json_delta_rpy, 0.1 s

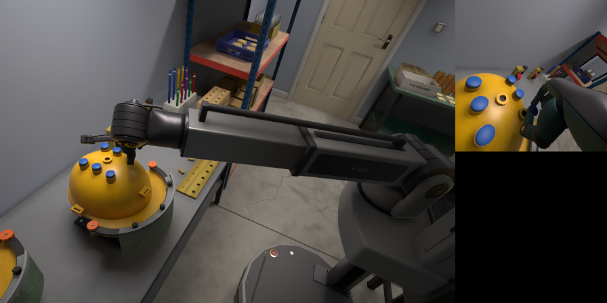R 752 263 280, 3 -4 -100, 59 -81 5, 1, tips 18 32 104, 18 63 105, 7 33 70, -8 28 64, -17 31 57. Base. Camera 395 671 782, 18 -74 -65, -91 -38 18

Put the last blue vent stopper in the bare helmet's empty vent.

{"arm": {"position": {"x": 0.3, "y": 0.9, "z": -0.1}, "grip": 0.00}}
